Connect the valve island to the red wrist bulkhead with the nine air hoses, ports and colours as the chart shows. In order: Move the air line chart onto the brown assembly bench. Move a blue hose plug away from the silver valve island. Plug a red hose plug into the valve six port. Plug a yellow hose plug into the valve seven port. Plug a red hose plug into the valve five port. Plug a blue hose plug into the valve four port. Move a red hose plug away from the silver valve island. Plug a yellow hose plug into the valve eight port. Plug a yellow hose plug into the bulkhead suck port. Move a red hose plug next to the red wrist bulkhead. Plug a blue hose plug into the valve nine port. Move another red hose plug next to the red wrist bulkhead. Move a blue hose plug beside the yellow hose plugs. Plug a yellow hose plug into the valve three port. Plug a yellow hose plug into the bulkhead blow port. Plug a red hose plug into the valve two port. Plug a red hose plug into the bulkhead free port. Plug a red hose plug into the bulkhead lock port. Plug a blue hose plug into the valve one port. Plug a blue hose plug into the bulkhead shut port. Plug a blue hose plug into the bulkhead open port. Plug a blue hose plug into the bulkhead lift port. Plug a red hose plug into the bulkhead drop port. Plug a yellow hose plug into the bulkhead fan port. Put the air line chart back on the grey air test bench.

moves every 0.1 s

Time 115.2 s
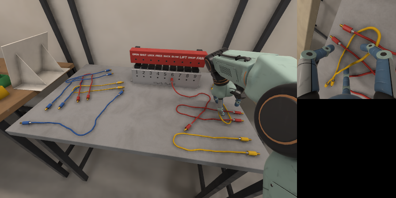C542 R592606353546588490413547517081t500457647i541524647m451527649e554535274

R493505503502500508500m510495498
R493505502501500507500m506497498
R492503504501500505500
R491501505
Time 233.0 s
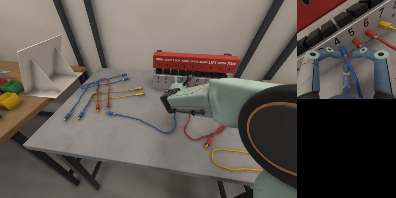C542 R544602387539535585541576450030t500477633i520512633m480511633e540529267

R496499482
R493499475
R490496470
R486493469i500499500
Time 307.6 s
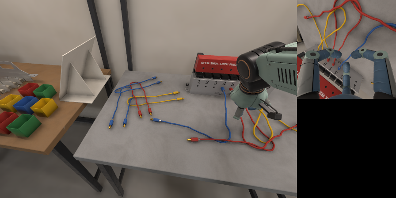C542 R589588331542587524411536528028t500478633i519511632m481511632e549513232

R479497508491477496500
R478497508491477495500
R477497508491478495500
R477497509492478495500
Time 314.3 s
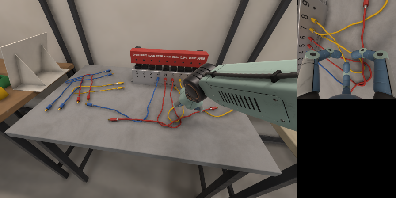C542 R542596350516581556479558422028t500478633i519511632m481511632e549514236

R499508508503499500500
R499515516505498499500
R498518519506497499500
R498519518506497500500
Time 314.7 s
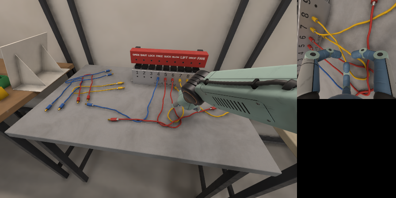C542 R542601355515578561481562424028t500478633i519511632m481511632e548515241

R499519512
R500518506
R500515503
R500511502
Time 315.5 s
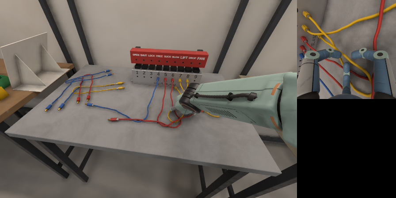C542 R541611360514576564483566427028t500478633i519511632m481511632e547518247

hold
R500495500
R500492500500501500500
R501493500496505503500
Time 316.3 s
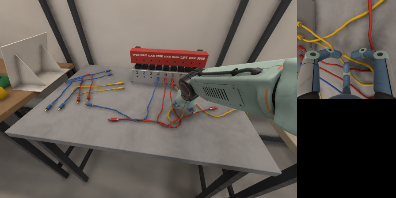C542 R542608359514586549462550422028t500478633i519511632m481511632e547519250

R501500499489511508500
R501500500489511508500
R501500500489511508500
R502499499489511509500
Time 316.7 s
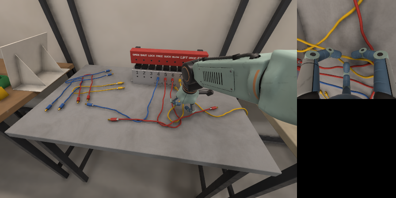C542 R542608358509594532443531424028t500478633i519511632m481511632e546522256

R501500499490510508500
R501504500494506505500
R500509500
R500510500
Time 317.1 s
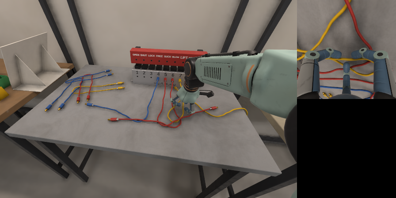C542 R542611358504597524436521426028t500478633i519511632m481511632e547524260

R500508500
R500505500
hold
hold
hold
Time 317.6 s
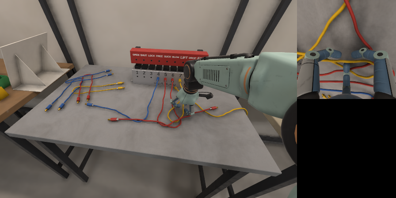C542 R542613358505597524436521426028t500478633i519511632m481511632e547525261

Rt500506500i496498500m504498500
R500501500
Rt500506500i496498500m504498500
Rt500504500i496497500m504497500
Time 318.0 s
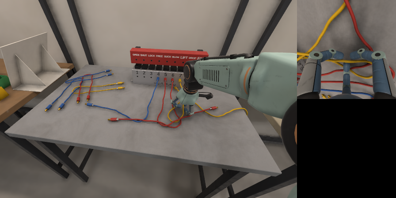C542 R542613358505597524436521426018t500484633i515509632m485509632e547525261

Rt500503500i496498500m504497500
Rt500501498i497498498m503498498
Rt500506496i492495495m508495495
Rt500509494i488493491m512493491
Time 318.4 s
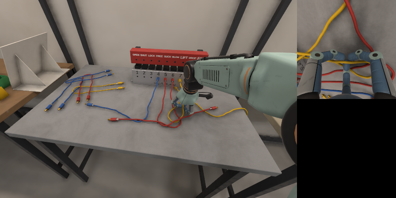C542 R542613358505597524436521426006t500489630i509505630m490505630e547525261

Ri490495494m510495494
Rt500505498i494497497m506497497
Rt500501501i498499500m502499500
Ri499500501m501500501
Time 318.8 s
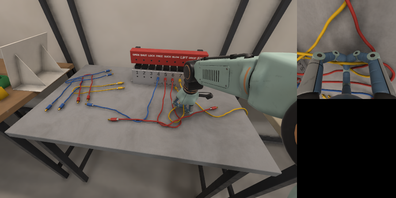C542 R542613358505597524436521426000t500492630i506503629m493504629e547525261

Rt500500501i500500501m500500501
Rt500500501i500500501m500500501
Rt500500501i501500501m500500501
Rt500500501i501500501m499501501
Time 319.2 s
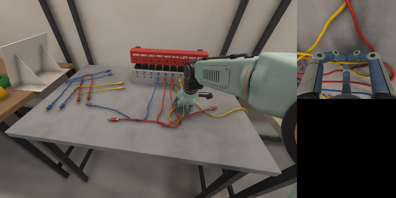C542 R542613358505597524436521426001t500491631i507504631m492504631e547525261

hold
Ri500501501
Rt500498500i502502501m498501500
Rt500493500i506504501m494503501
Rt500491501i509505501m492505501
Rt500492501
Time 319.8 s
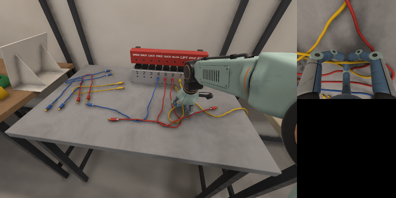C542 R542613358505597524436521426013t500485632i512507632m487507632e547525261

Rm494504501
hold
Rm497502501
hold
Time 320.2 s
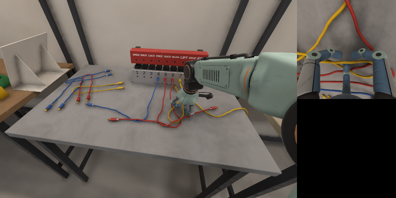C542 R542613358505597524436521426024t500480633i516510633m482511633e547525261

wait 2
R500498500m501500500
R500495500
Rm501499500
Rm501499500
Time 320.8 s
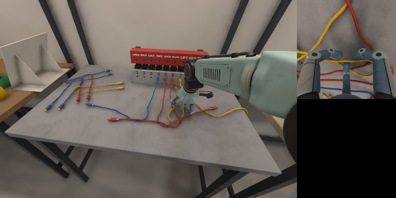C542 R542611358505597524436522426023t500480633i516510633m482510633e547524260

hold
hold
Rt500505500i496497500m505497500
hold
Rt500505500i496497500m505497500
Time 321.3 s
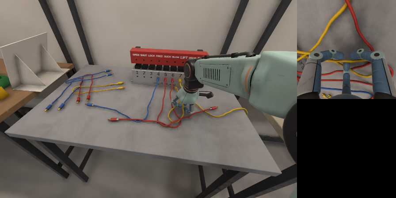C542 R542611358505597524436521426015t500485633i513508633m487508633e547525260

Rt500502498i497499498m503498498
Rt500505496i492496495m508496494
Rt500501499i498499499m502499499
Rt500502499i497498498m504498498
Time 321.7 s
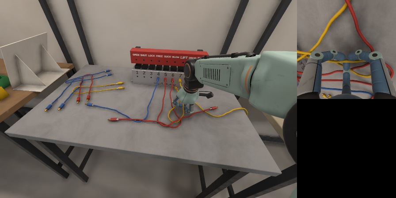C542 R542611358505597524436521426009t500487631i510506631m489506631e547525260

Rt500504498i494497496m507496496
hold
Rt500504498i494497497
Rt500503499i496498498m505498497
Rt500502499i497498499m504498498
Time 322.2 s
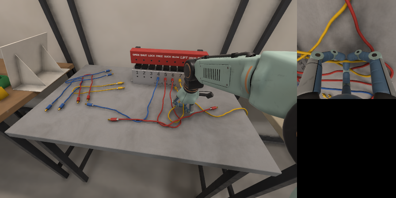C542 R542611358505597524436521426006t500488631i510505630m490505631e547525260

Rt500502500i497499500m503499499
Rt500501500i498499500
Ri498500500m502499500
R499498497499500500500t500501500i499500500m502500500
R499494491497500500500
R499490484495500501500m501500500
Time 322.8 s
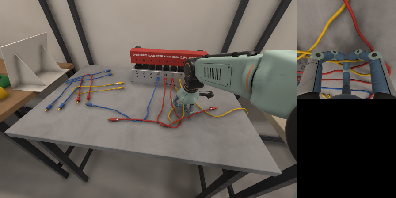C542 R542610356505597522436520426008t500488632i511505632m490506632e547524259

R499488477494500501500
R499487472493500501500
R499487471493500501500
R499489474493500501500i499501500
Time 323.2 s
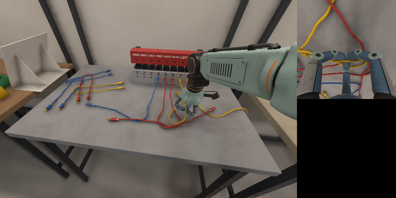C542 R541605344503599513436512424008t500488632i511505632m490506632e547520253

R499490478493500501500t500501500
R499493484494500501500t500500501
R500497492
hold
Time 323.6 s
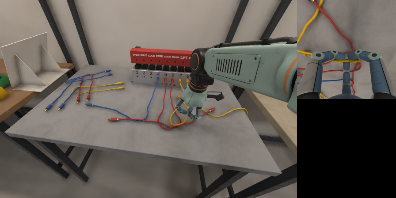C542 R541602337502600506436506424008t500488633i511506633m489506633e548519249

R500500500499500500500t500500499i499500499
hold
hold
hold
hold
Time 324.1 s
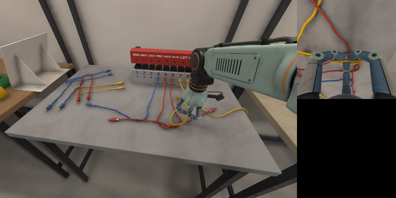C542 R541602337501600505436505424008t500488632i510506633m489506633e548519250

R500489498501501500500
R499478494503502500500
R499470491504505499500
R499466490504509499500
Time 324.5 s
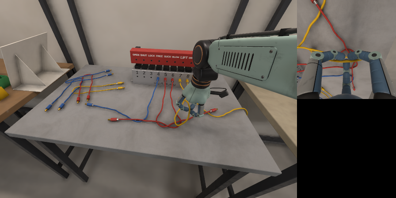C542 R540594335502600509433508427008t500488632i511505633m489506633e548517244

R499465490505513499500
R500467490505516498500
R501474490504518498500
R502482491502519499500
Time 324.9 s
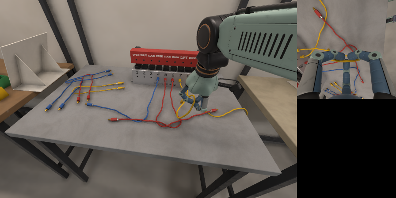C542 R541580331508599515418515445008t500488632i511505633m489506632e549514236

R504488492501519500500
R505492492500519500500
R505494492500518500500
R505495493500517500500
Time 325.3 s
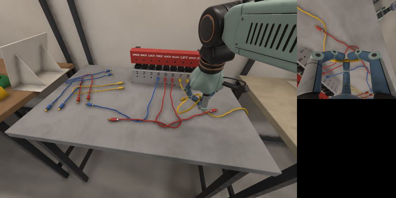C542 R543576327512598513406516471008t500488632i511505633m489506632e550513233

R506496493499518500500
R508498493499518500500
R508500493500518500500
R509501492500518501500
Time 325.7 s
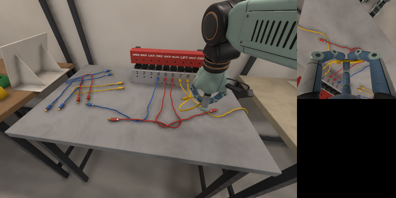C542 R546575324515598509401516498008t500488632i511505633m489506633e550513232

R510505492499518502500
R510510492498518503500
R511514492498518504500
R512517492499518505500t500499500i501501500m499501499
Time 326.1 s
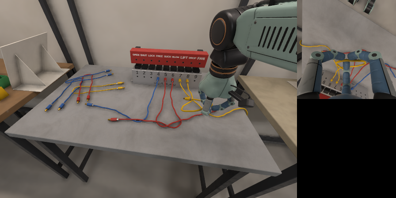C542 R550579320513599503404512525008t500488632i511505632m489506633e550513232

R512516493499516505500
R509513495500512504500i501502500
R505508497500507502500
Ri500501500
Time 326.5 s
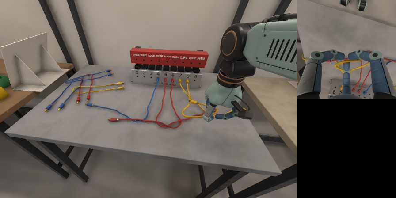C542 R554584318507600501410506543011t500487632i512507632m488507632e550513231

Rm501500500
Rm501499500
hold
hold
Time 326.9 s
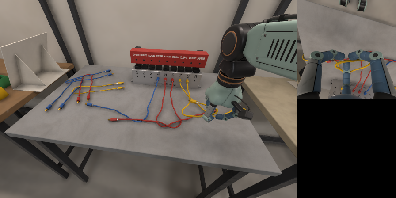C542 R554584317507600501410506543011t500487632i512507632m488507633e550513231

hold
hold
Ri500499500
hold
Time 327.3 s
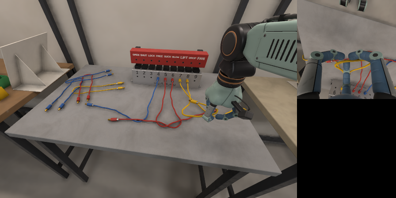C542 R554584317507600501410506543011t500487632i512507632m488507633e550513231

R502497499500498499500
R506493497500496497500m501499499
R509489495501495496500
R512486494501494496500m502499499
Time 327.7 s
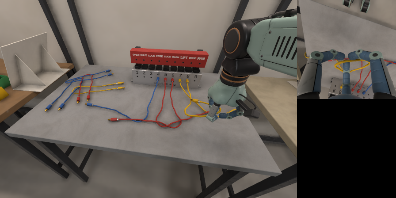C542 R556582317510599501408509539011t500487632i512506633m488507633e550513229

R513485493500493496500
R513485492500493496500
R513486493501494496500
R511488494501495497500t500501500
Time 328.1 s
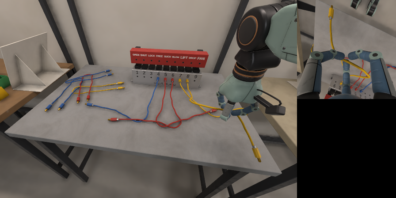C542 R562575313516599504405514529012t500486632i512506633m487507633e549512224

R507492496
R503497498
Rt500501500
Rm503499498
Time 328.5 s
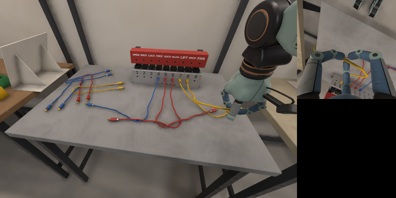C542 R564573312517598505405515527011t500487633i512506633m488507633e549512223

hold
hold
hold
hold
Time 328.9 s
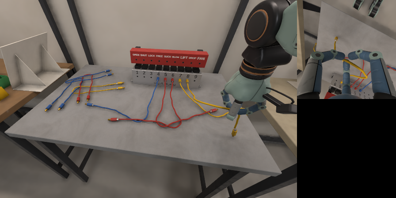C542 R564573312517598505405515527011t500487633i512506633m488507633e549512223

hold
hold
Rm503499498
hold
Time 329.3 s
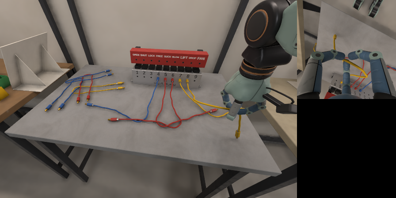C542 R564573312517598505405515527011t500487633i512506633m488507633e549512223

hold
Rt500499500
hold
hold
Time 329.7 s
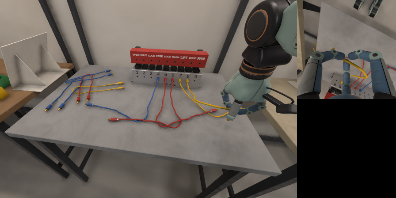C542 R564573312517598505405515527011t500487632i512506633m488507633e549512223

hold
Rm503499498
hold
Rm504499498
